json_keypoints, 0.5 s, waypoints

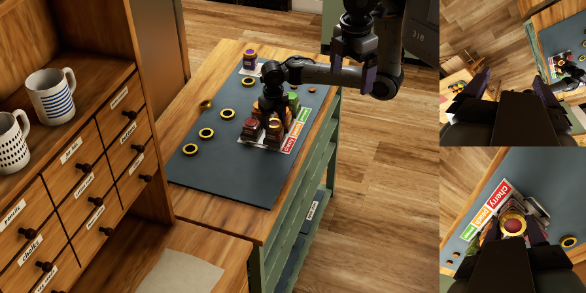R 233 -497 102, 0 0 -100, 100 -2 0, 54. L 316 -54 583, 0 0 -100, 0 -100 0, 94. Base. Camera 1048 714 1333, -33 -66 -67, -86 51 -8
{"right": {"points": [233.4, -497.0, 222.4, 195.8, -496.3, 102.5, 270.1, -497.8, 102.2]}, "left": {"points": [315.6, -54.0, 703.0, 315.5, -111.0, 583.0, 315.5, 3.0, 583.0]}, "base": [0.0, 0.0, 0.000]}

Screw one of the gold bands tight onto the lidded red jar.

{"right": {"points": [231.8, -496.6, 221.1, 220.9, -467.9, 101.0, 244.3, -525.9, 101.3]}, "left": {"points": [315.6, -54.0, 703.2, 315.6, -111.0, 583.2, 315.6, 3.0, 583.2]}, "base": [0.1, 0.1, 0.000]}
